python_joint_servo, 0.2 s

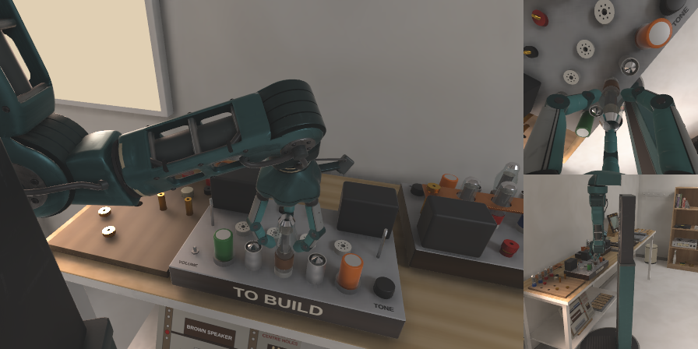R joints 96 1 106 39 -92 113, 116 -329 144, 1 -1 -100, -92 39 -1, 33, tips 0 -24 152, 22 13 151, -21 12 152. Torso joints 835. Base. Camera -251 -203 497, 83 -19 -52, -21 -98 2
arm.servo_j([1.675, 0.015, 1.858, 0.673, -1.612, 1.979])
arm.gripper.move(0.033)
arm.move_thumb(0.000, -0.024, 0.152)
arm.move_index(0.022, 0.013, 0.151)
arm.move_middle(-0.021, 0.012, 0.152)
torso.move(0.835)
base.move(0.000, 0.000, 0.000)

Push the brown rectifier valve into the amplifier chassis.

arm.servo_j([1.674, 0.013, 1.830, 0.671, -1.588, 1.962])
arm.gripper.move(0.018)
arm.move_thumb(0.000, -0.005, 0.143)
arm.move_index(-0.003, -0.002, 0.137)
arm.move_middle(0.005, 0.000, 0.138)
